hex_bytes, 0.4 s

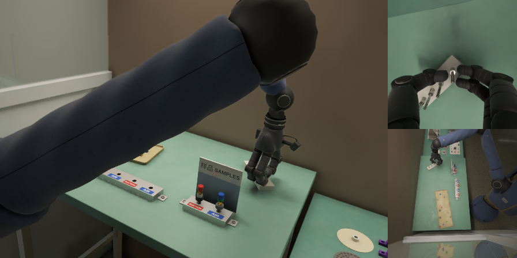R 260 478 826, 0 100 0, -68 0 -73, 16, tips 0 -20 159, 15 18 160, -15 18 160. Base. Camera 501, 3 37 93, 100 -9 0

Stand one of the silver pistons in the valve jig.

7FD808856800800800E5D800800800800800800800800800800800800
